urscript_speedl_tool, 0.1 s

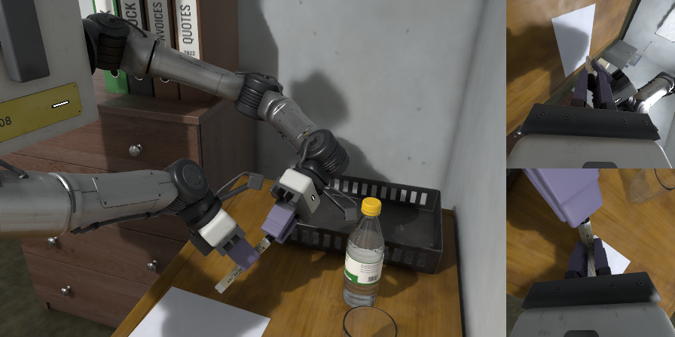R -16 483 606, 62 78 -4, 32 -30 -90, 14. L 35 453 638, -56 58 -60, -29 -81 -51, 13. Base. Camera 602, 0 46 89, 100 1 0

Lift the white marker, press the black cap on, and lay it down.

speedl(in_tool([0.000, 0.000, 0.000, 0.00, 0.00, 0.00]), a=5) # right
rq_move(255) # right
speedl(in_tool([0.000, 0.000, 0.000, 0.00, 0.00, 0.00]), a=5) # left
rq_move(145) # left
set_base([0.000, 0.000, 0.00])
